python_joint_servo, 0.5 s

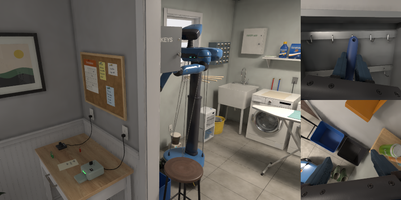R joints 2 32 91 4 -102 137, 672 -218 1145, 37 6 -93, 64 -74 21, 94. L joints -7 81 66 1 -46 167, 864 121 1758, 97 -13 19, -9 -97 -20, 24. Torso joints 830. Camera 1899 1364 1770, -65 -70 -30, -73 68 0
right.servo_j([0.029, 0.565, 1.592, 0.068, -1.782, 2.387])
right.gripper.move(0.094)
left.servo_j([-0.117, 1.411, 1.147, 0.019, -0.799, 2.922])
left.gripper.move(0.024)
torso.move(0.830)

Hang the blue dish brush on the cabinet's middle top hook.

left.servo_j([-0.098, 1.377, 1.114, 0.153, -0.636, 2.935])
left.gripper.move(0.000)
